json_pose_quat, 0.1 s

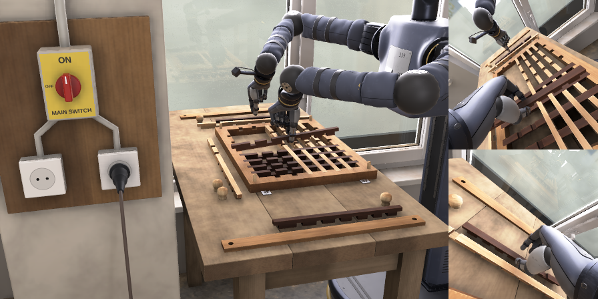R 477 -338 45, 0 0 -100, -1 -100 0, 10, tips 15 29 124, 15 65 126, 6 43 74, -10 40 66, -21 39 59. L 482 80 93, -7 0 -100, 3 100 0, 2, tips 15 -34 124, 16 -58 125, 6 -45 63, -10 -43 56, -22 -42 51. Base. Camera 932 1355 587, -18 -91 -37, -98 20 -2
{"right": {"position": [0.477, -0.338, 0.045], "rotation": [0.002, 1.000, -0.007, 0.001], "gripper": 0.010, "thumb": [0.015, 0.029, 0.124], "index": [0.015, 0.065, 0.126], "middle": [0.006, 0.043, 0.074], "ring": [-0.010, 0.040, 0.066], "little": [-0.021, 0.039, 0.059]}, "left": {"position": [0.482, 0.080, 0.093], "rotation": [0.034, -0.015, -0.999, -0.001], "gripper": 0.002, "thumb": [0.015, -0.034, 0.124], "index": [0.016, -0.058, 0.125], "middle": [0.006, -0.045, 0.063], "ring": [-0.010, -0.043, 0.056], "little": [-0.022, -0.042, 0.051]}, "base": [0.000, 0.000, 0.000]}

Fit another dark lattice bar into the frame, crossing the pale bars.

{"right": {"rotation": [0.002, 1.000, -0.007, 0.002], "thumb": [0.015, 0.030, 0.124], "index": [0.015, 0.064, 0.126], "middle": [0.006, 0.043, 0.073], "little": [-0.021, 0.039, 0.058]}, "left": {"position": [0.465, 0.028, 0.092], "rotation": [0.039, -0.020, -0.999, 0.001], "gripper": 0.000, "thumb": [0.016, -0.047, 0.120], "index": [0.018, -0.046, 0.120], "middle": [0.006, -0.045, 0.062], "ring": [-0.011, -0.042, 0.056]}}
